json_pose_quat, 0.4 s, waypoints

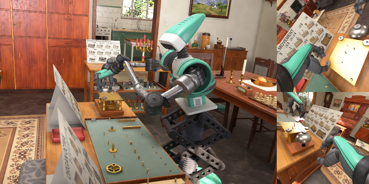R 580 -294 97, -5 52 -85, 72 61 32, 37, tips 15 21 124, 24 73 126, 6 73 125, -10 41 66, -21 40 59. L 562 40 156, 1 0 -100, -92 39 -1, 34, tips 15 -22 125, 24 -71 125, 7 -71 125, -10 -40 66, -21 -39 59. Base. Camera 603 1579 595, -15 -95 -27, -99 13 8
{"right": {"position": [0.580, -0.294, 0.097], "rotation": [0.129, -0.374, -0.887, -0.237], "gripper": 0.037, "thumb": [0.015, 0.021, 0.124], "index": [0.024, 0.073, 0.126], "middle": [0.006, 0.073, 0.125], "ring": [-0.010, 0.041, 0.066], "little": [-0.021, 0.040, 0.059]}, "left": {"position": [0.562, 0.040, 0.156], "rotation": [0.002, -0.555, 0.832, -0.003], "gripper": 0.034, "thumb": [0.015, -0.022, 0.125], "index": [0.024, -0.071, 0.125], "middle": [0.007, -0.071, 0.125], "ring": [-0.010, -0.040, 0.066], "little": [-0.021, -0.039, 0.059]}, "base": [0.000, 0.000, 0.000]}

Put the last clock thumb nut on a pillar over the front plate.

{"right": {"middle": [0.006, 0.072, 0.125], "little": [-0.022, 0.040, 0.059]}, "left": {"position": [0.597, 0.112, 0.134], "rotation": [0.000, -0.723, 0.690, 0.000], "ring": [-0.010, -0.041, 0.066]}}
